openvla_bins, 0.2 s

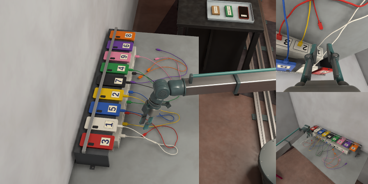R 31 158 1633, -33 75 58, 49 66 -58, 25. Base. Camera 1434, 0 -66 -75

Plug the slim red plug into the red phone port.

130 141 143 128 119 118 67 128 128 128
